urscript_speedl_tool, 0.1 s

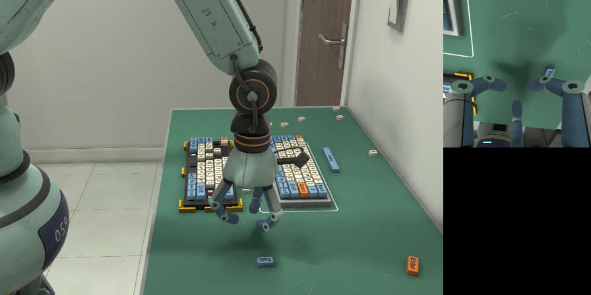R 48 486 707, 0 100 1, -33 1 -94, 38, tips 0 -27 132, 23 14 133, -24 13 133. Base. Camera 540, 0 43 90, 100 0 0

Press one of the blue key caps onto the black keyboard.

speedl(in_tool([0.108, 0.123, 0.038, 0.00, 0.00, 0.64]), a=5)
rq_move(186)
set_thumb([0.000, 0.000, 0.000])
set_index([0.000, 0.000, 0.000])
set_middle([0.000, 0.000, 0.000])
set_base([0.000, 0.000, 0.00])
